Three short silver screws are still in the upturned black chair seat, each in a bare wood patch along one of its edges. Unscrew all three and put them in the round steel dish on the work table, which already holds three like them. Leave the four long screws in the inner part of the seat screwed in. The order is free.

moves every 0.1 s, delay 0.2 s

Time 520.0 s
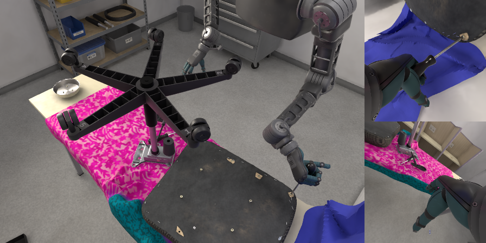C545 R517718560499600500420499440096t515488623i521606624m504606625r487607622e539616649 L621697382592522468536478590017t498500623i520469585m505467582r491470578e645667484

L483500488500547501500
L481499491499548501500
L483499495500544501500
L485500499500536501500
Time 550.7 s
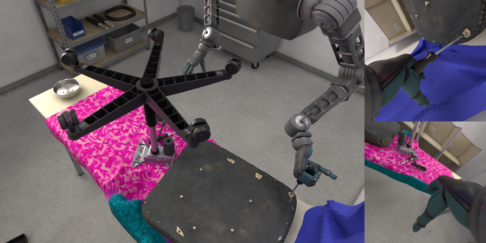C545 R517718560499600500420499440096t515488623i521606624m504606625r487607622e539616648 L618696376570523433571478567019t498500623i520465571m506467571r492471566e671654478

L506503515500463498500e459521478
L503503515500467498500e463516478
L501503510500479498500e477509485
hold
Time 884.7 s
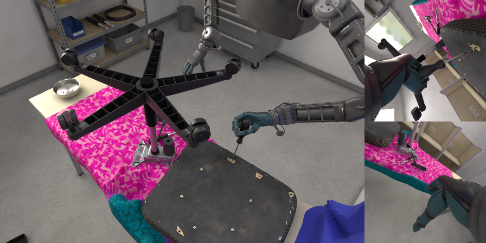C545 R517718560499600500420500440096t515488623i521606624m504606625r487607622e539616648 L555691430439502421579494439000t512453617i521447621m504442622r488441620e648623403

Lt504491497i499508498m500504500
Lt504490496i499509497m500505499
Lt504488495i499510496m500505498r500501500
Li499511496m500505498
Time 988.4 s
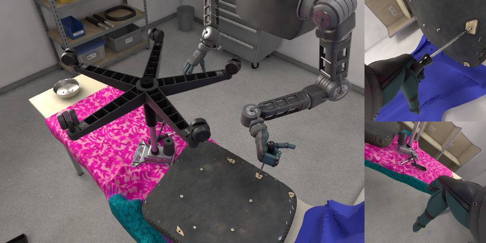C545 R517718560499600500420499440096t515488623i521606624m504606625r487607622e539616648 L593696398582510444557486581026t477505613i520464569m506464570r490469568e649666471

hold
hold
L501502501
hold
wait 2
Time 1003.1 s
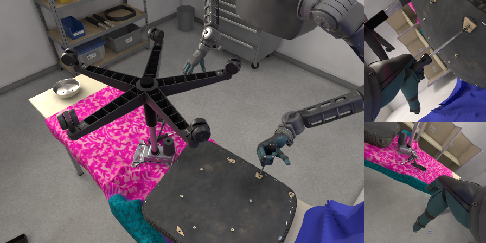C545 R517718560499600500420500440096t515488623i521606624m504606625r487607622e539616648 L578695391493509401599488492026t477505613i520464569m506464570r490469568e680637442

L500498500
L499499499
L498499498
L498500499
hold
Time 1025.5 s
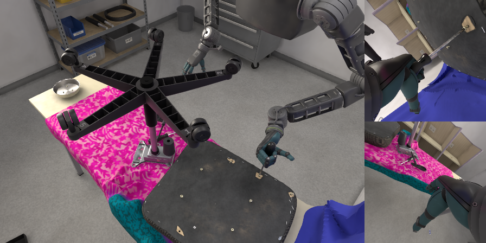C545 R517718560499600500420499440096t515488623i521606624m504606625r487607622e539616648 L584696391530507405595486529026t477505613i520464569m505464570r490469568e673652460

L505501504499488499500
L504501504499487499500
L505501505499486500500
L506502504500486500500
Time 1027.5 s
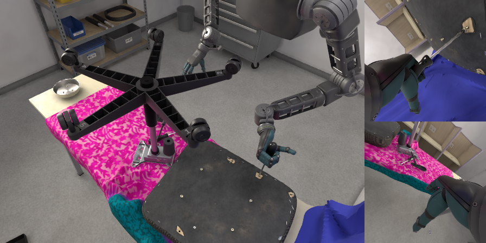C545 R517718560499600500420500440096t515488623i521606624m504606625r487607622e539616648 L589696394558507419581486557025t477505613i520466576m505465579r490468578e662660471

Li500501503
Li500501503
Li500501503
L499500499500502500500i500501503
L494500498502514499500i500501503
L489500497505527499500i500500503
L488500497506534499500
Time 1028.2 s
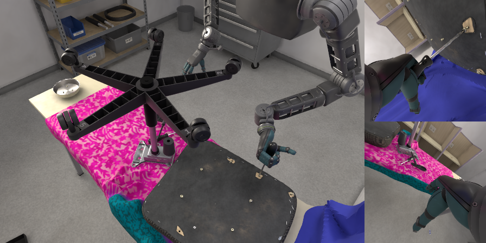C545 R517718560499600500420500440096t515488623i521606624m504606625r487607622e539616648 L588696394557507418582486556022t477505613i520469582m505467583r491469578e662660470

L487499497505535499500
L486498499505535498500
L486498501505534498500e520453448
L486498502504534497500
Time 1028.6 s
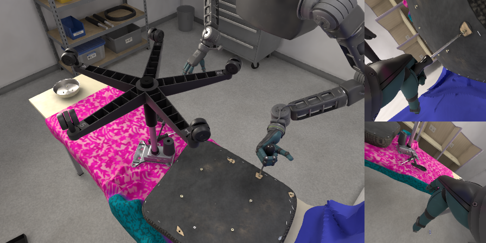C545 R517718560499600500420500440096t515488623i521606624m504606625r487607622e539616648 L581696392516513402597482514022t477505613i520469585m505467583r491469578e677647456

L486498503503535497500
L487498505502535498500e495455450
L487500507501534498500e480452440
L487500508500533499500
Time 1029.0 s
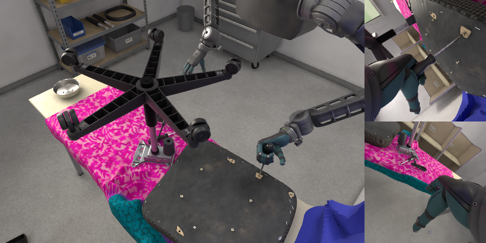C545 R517718560499600500420500440096t515488623i521606624m504606625r487607622e539616648 L574695394473518406593479469022t477505613i520469585m505467583r491469578e684627435

L488498507500531500500
L493499506501522500500
L498500503501510500500
hold
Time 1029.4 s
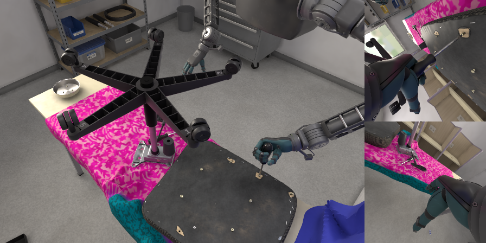C545 R517718560499600500420499440096t515488623i521606624m504606625r487607622e539616648 L566696399427520434562478425022t477505613i520469585m505467583r491469578e673609412

hold
Li500500496m500499496r500500496
Li499501495m500502492r500502492
Li499500495r500502492
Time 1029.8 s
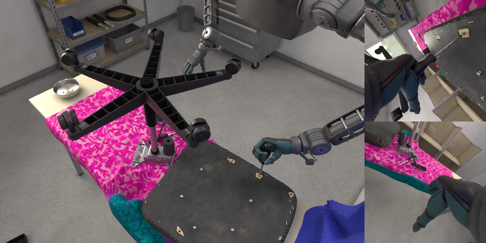C545 R517718560499600500420500440096t515488623i521606624m504606625r487607622e539616648 L565696400422521441555478419022t477505613i520469585m505467583r491469578e671607410

Li499500496m500501493r500501493
Li500499497m500499496r500501493
Li500499497m500498497r500501492
Li500499497m500498497r500500493
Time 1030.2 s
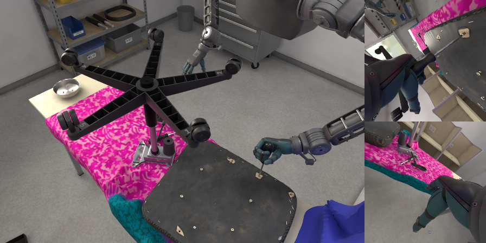C545 R517718560499600500420500440096t515488623i521606624m504606625r487607622e539616648 L565696400422521441555479419021t477505613i519469580m505469575r491471570e671607410

Li500499497r500500494
Li500499497m500498497r500499495
Li501499497
Li501498497
hold
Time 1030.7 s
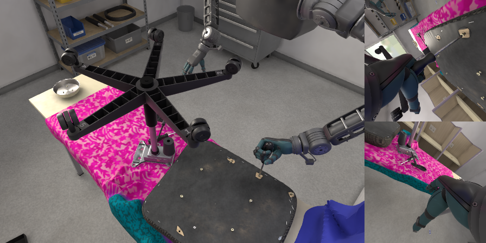C545 R517718560499600500420500440096t515488623i521606624m504606625r487607622e539616648 L565696400422521441555479419023t477505613i519467574m505467571r491472566e671607410

L500500499500499500500
L502501497500492500500
L504502495500485500500i500498497
L507502496500482500500
L507503496500482500500
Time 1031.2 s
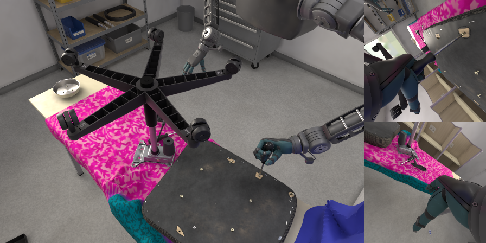C545 R517718560499600500420499440096t515488623i521606624m504606625r487607622e539616648 L566696399427521435561479424024t477505613i520466572m505467571r491472566e672608411

L508503496500481500500
L508502497500481500500
L508502498499481500500
L508502498499481500500
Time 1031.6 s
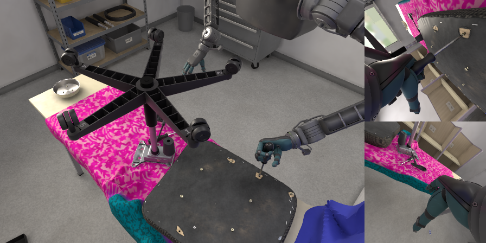C545 R517718560499600500420499440096t515488623i521606624m504606625r487607622e539616648 L570696395447521418579479443025t477505613i520464571m505466571r491472566e679616421

L508502499499480500500
L509501499499480500500
L509501500499481501500
L509501500499481501500
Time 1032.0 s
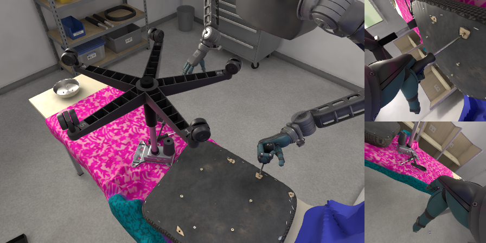C545 R517718560499600500420499440096t515488623i521606624m504606625r487607622e539616648 L574696393472521406592478467025t477505613i520464572m505466571r491472566e684627435

L508502500500480500500
L507502501500482500500
L505501502499488500500
L502501502499495500500
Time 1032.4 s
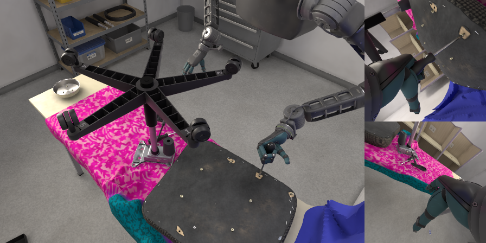C545 R517718560499600500420499440096t515488623i521606624m504606625r487607622e539616648 L579696393498521402597478493025t477505613i520464572m505466571r491472566e683636445

L500502501
hold
L500502501500498500500
L503502501500492500500
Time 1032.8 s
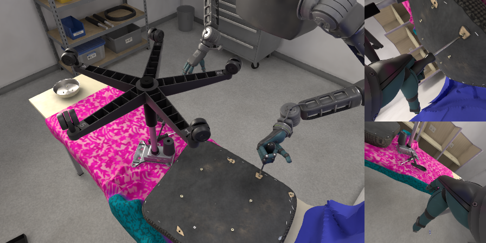C545 R517718560499600500420499440096t515488623i521606624m504606625r487607622e539616648 L580695393505521402598478500025t477505613i520464572m505466571r491472566e681640449

L506501502499485500500
L507501503499482500500
L507501504499481500500
L507501504499481500500
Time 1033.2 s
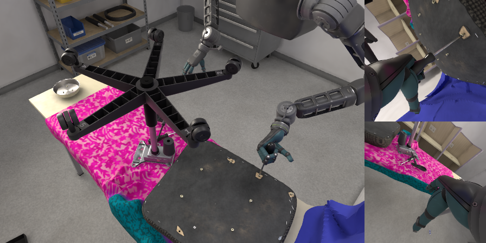C545 R517718560499600500420500440096t515488623i521606624m504606625r487607622e539616648 L582695393519521404597478514025t477505613i520464572m505466571r491472566e679643452

L507501505499480500500
L507501505499480500500
L506501505499482500500
L503501503499489500500
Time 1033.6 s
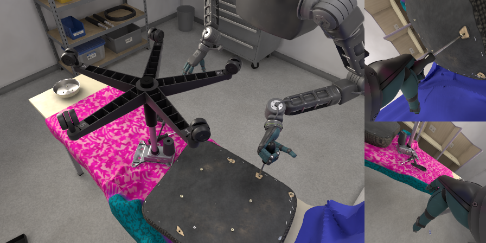C545 R517718560499600500420499440096t515488623i521606624m504606625r487607622e539616648 L587695394545521413589478540025t477505613i520464571m505466571r491472565e672653463

L501501502
hold
hold
L500502500500498500500
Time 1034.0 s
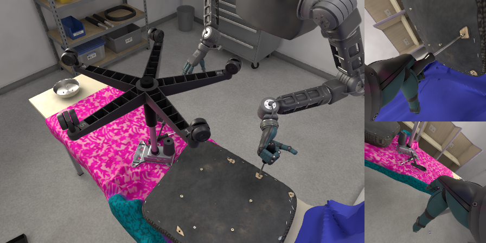C545 R517718560499600500420499440096t515488623i521606624m504606625r487607622e539616648 L589695396556521419583478552025t477505613i520464571m505466571r491472565e666658468

L502501502500492500500
L503500505499486499500
L503500506499484499500
L504501506499483500500
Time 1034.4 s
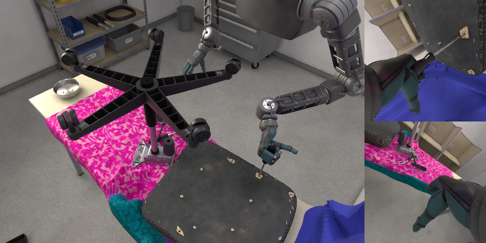C545 R517719560499600500420500440096t515488623i521606624m504606625r487607622e539616648 L590696396562522424579478558025t477505613i520464571m505466571r491472565e664659469

L505500506499482500500
L504500507499483500500
L500500504499490499500
hold
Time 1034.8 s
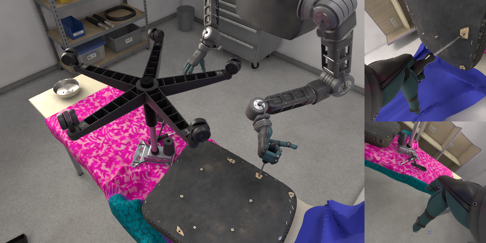C545 R517718560499600500420499440096t515488623i521606624m504606625r487607622e539616648 L593695400579521442562478576025t477505613i520464571m505466571r491472565e654665475

L500501500500499500500
hold
hold
L499500500e502499494
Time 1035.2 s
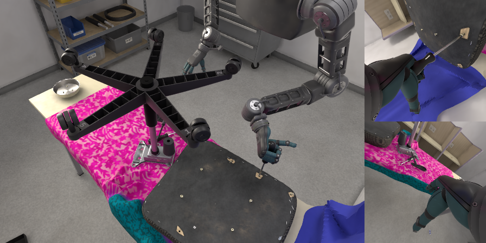C545 R517718560499600500420499440096t515488623i521606624m504606625r487607622e539616648 L593696400582521447557478579025t477505613i520464571m505466571r491472565e649666477

Le503499490
L499500499e503499488
L499500499e502500489
L498500499
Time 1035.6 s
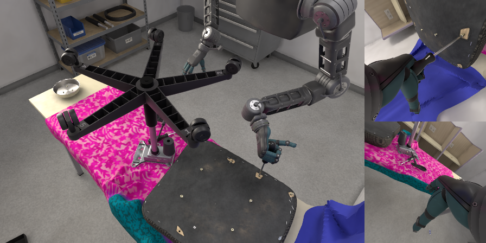C545 R517718560499600500420500440096t515488623i521606624m504606625r487607622e539616648 L593696400582521447557478579025t477505613i520464571m505466571r491472565e650666475

L498500499
L498500499
L498500498
hold
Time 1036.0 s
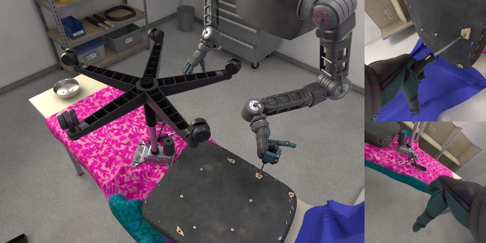C545 R517718560499600500420499440096t515488623i521606624m504606625r487607622e539616648 L593695400582521447557478579025t477505613i520465571m505467571r491472565e650666472

L498500499
hold
hold
hold
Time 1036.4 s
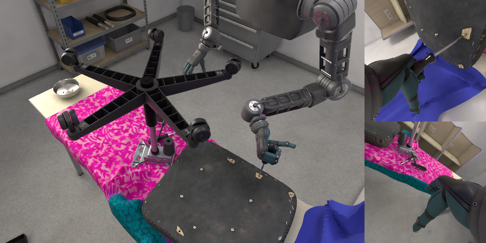C545 R517718560499600500420500440096t515488623i521606624m504606625r487607622e539616648 L593695399582521447557478579024t477505613i520465571m505467571r491472565e650666472

L499499500
hold
hold
L499499500
hold
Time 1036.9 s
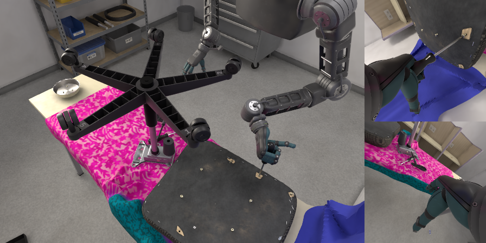C545 R517718560499600500420500440096t515488623i521606624m504606625r487607622e539616648 L592695399582520447557478579024t477505613i520465571m505467571r491472565e650666472

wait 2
L500499499
hold
L499498500
hold
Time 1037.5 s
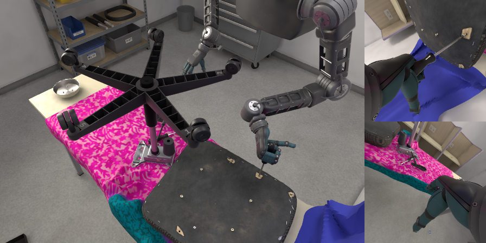C545 R517718560499600500420500440096t515488623i521606624m504606625r487607622e539616648 L592695399582520447557478579024t477505613i520465571m505467571r491472565e650666471

hold
hold
L500500500500500500500
hold
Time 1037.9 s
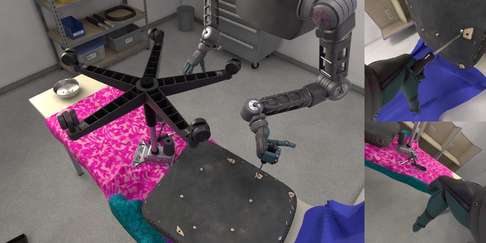C545 R517718560499600500420500440096t515488623i521606624m504606625r487607622e539616648 L592695399582520447557478579025t477505613i520464571m505466571r491472565e650666472

hold
L507493497500496500500
L516488494500492500500
L527490489500489501500
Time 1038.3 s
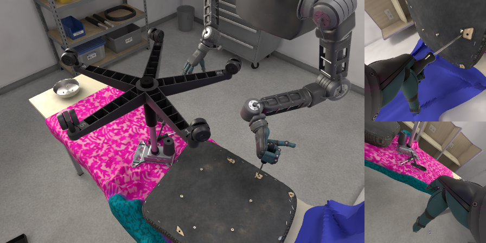C545 R517718560499600500420500440096t515488623i521606624m504606625r487607622e539616648 L592695399582520447557478579025t477505613i520464571m505466571r491472565e650666472

L534495485500487501500
L536498483500486500500
L536499483500485500500
L537501484500484500500
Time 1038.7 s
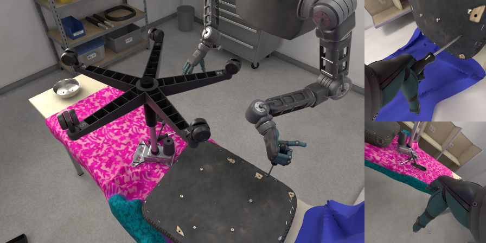C545 R517718560499600500420499440096t515488623i521606624m504606625r487607622e539616648 L601691396588521457547479586025t477505613i520464571m505466571r491472565e651666472

L535503485500484500500
L527506487500488500500e498500494
L517508490500493500500
L508506495
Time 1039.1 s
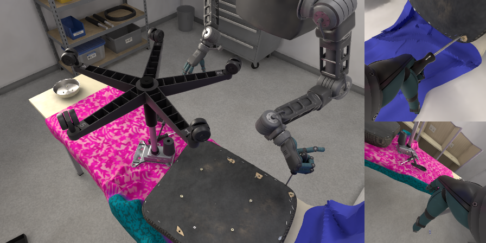C545 R517718560499600500420500440096t515488623i521606624m504606625r487607622e539616648 L617691390595520478526479594025t477505613i520464571m505466571r491472565e650666471

L503503499500499501500
hold
hold
hold
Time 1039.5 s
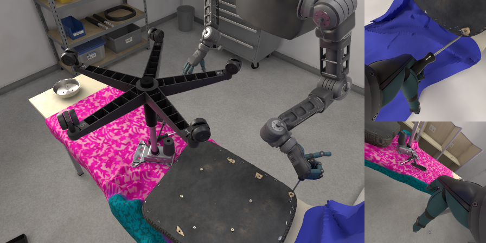C545 R517718560499600500420500440096t515488623i521606624m504606625r487607622e539616648 L624694387597521487517479596025t477505613i520464571m505466571r491472565e650666470

L498501499
L497502498
L497501498
hold
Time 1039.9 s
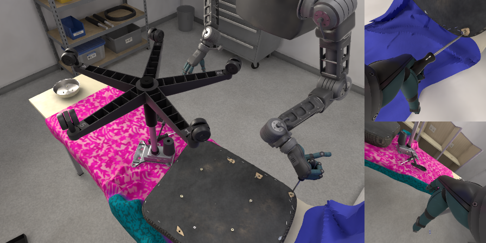C545 R517718560499600500420500440096t515488623i521606624m504606625r487607622e539616648 L623694387597521487517479596025t477505613i520464571m505466571r491472565e650666470

hold
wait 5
L501500499
L501501499
hold
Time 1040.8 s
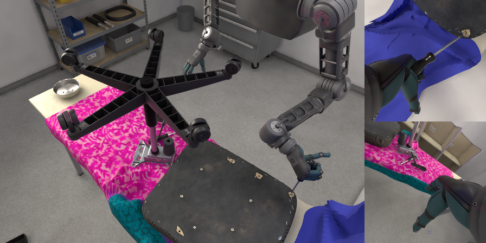C545 R517718560499600500420500440096t515488623i521606624m504606625r487607622e539616648 L623694387597521487517479596025t477505613i520464571m505466571r491472565e650666470

L500502500
L500502500
L500502500
L500502500
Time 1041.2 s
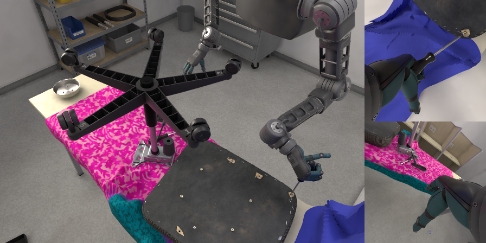C545 R517718560499600500420500440096t515488623i521606624m504606625r487607622e539616648 L623695387597521487517479596025t477505613i520464571m505466571r491472565e650666470

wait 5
L499500501
hold
L500501500
L500501500
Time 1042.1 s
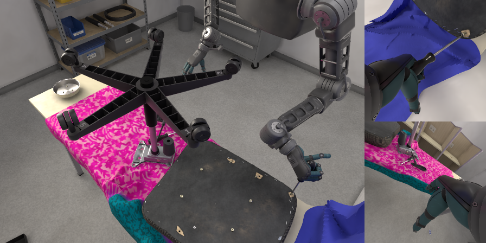C545 R517718560499600500420500440096t515488623i521606624m504606625r487607622e539616648 L623695387597521487517479596025t477505613i520464571m505466571r491472565e650666470

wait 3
L500502500
L499501499500502499500
L499501498500507499500
L500502496500511500500
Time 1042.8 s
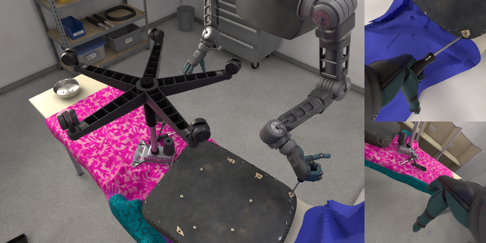C545 R517718560499600500420500440096t515488623i521606624m504606625r487607622e539616648 L623695386597521487517479596025t477505613i520465571m505466571r491472565e649666470

L500502495500512500500
L498501495500512499500
L498501496500512499500
L498502496500512499500
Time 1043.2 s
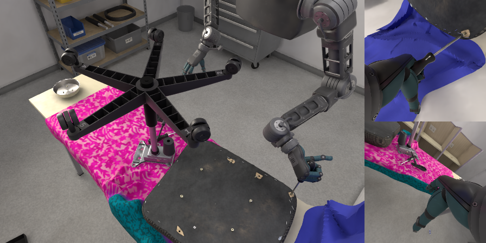C545 R517718560499600500420500440096t515488623i521606624m504606625r487607622e539616648 L623695384594522475530479593025t477505613i520465571m505466571r491472565e655664470

L499502496500512500500
L499502496500512500500
L498502496500512499500
L497502496500512499500
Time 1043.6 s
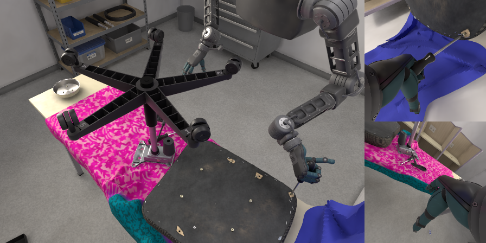C545 R517718560499600500420500440096t515488623i521606624m504606625r487607622e539616648 L621695381589521459545479587025t477505613i520465571m505466571r491472565e662660470

L497500497499512499500
L499501498499509500500
L499502498500505500500
hold
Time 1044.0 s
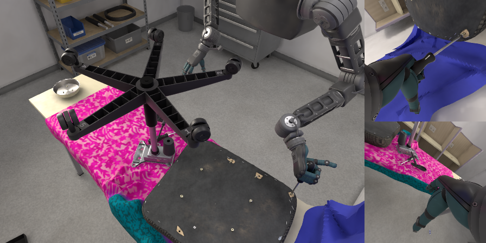C545 R517718560499600500420500440096t515488623i521606624m504606625r487607622e539616648 L620695379580521444560479577025t477505613i520465571m505466571r491472565e670655469

hold
hold
hold
L500501501499501499500
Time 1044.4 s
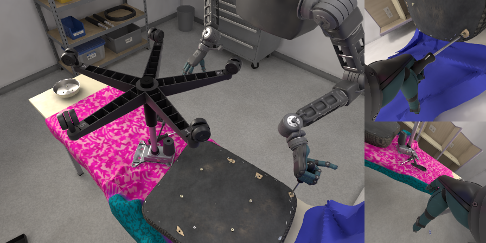C545 R517718560499600500420500440096t515488623i521606624m504606625r487607622e539616648 L620696378577522440563479574025t477505613i520465571m505466571r491472565e671654468

L498501499499507499500
L496501495500514499500
L496501494500517499500
L496501496499518500500
L495501497499518500500
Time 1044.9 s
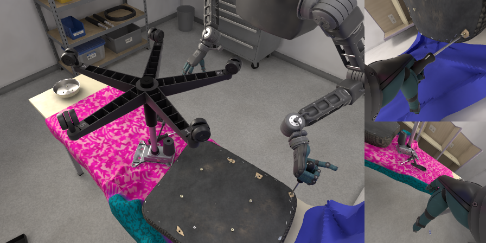C545 R517718560499600500420500440096t515488623i521606624m504606625r487607622e539616648 L618695377571521433571479568024t477505613i520465571m505467571r491472565e675651467

L493501496499519499500
L492500496499519499500
L494501495500519500500
L493501496500519500500
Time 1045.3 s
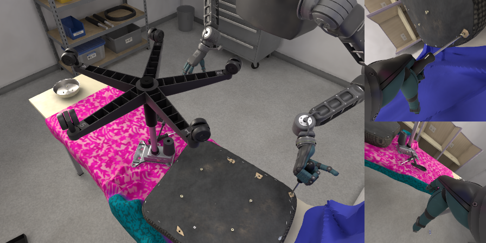C545 R517718560499600500420500440096t515488623i521606624m504606625r487607622e539616648 L615695374551521417586479547024t477505613i520465571m505467571r491472565e683641463

L493500498499519500500
L493501498499518500500
L493501499499518500500
L492500499499519500500
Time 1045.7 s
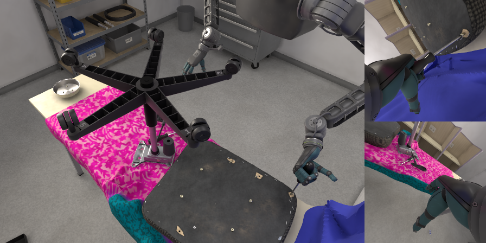C545 R517718560499600500420499440096t515488623i521606624m504606625r487607622e539616648 L611695372527521406595479522024t477505613i520465571m505467571r491472565e689632458

L492501500499518500500
L494501499500511499500
hold
L499501501499501500500
